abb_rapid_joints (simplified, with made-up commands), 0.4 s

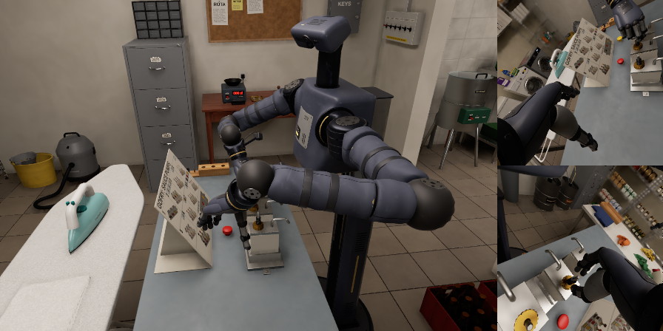R joints 59 25 -73 121 83 -72 -22, 304 41 194, -4 -1 -100, -36 93 1, 25, tips 15 27 124, 24 67 125, 6 67 125, -10 40 66, -21 39 60. L joints 81 93 -73 111 116 -68 -39, 419 380 312, 0 0 -100, -57 82 0, 96, tips 15 12 123, 21 -106 124, 4 -106 125, -13 -107 122, -28 -104 102. Torso joints 781. Base. Camera 465 991 807, -14 -88 -46, -99 16 -2
T_ROB_R: MoveAbsJ [59.1,25.4,-72.8,121.3,83.1,-72.2,-22.1], v10, fine, tool0;
T_ROB_R: g_MoveTo 25.3;
T_ROB_R: Set_thumb [14.6,26.9,124.5];
T_ROB_R: Set_index [23.6,67.3,125.3];
T_ROB_R: Set_middle [5.9,67.0,125.0];
T_ROB_R: Set_ring [-9.7,40.3,65.7];
T_ROB_R: Set_little [-21.5,38.8,59.8];
T_ROB_L: MoveAbsJ [81.3,92.6,-73.1,111.3,116.0,-67.8,-39.2], v10, fine, tool0;
T_ROB_L: g_MoveTo 96.0;
T_ROB_L: Set_thumb [15.1,12.0,123.1];
T_ROB_L: Set_index [21.1,-105.7,124.2];
T_ROB_L: Set_middle [4.0,-106.2,125.3];
T_ROB_L: Set_ring [-12.5,-106.9,121.5];
T_ROB_L: Set_little [-28.1,-104.4,102.2];
Set_torso [780.6];
Set_base [0.0,0.0,0.0];

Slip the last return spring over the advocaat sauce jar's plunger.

T_ROB_R: MoveAbsJ [61.5,40.0,-65.3,126.5,90.4,-72.8,-20.8], v300, fine, tool0;
T_ROB_R: g_MoveTo 25.4;
T_ROB_R: Set_thumb [14.7,26.7,124.5];
T_ROB_R: Set_index [23.6,67.4,125.3];
T_ROB_R: Set_middle [5.8,66.7,125.0];
T_ROB_R: Set_ring [-9.7,40.2,65.7];
T_ROB_R: Set_little [-21.4,38.8,59.7];
T_ROB_L: MoveAbsJ [81.2,92.7,-73.2,111.3,116.0,-67.7,-39.2], v10, fine, tool0;
Set_base [-0.1,0.0,0.0];
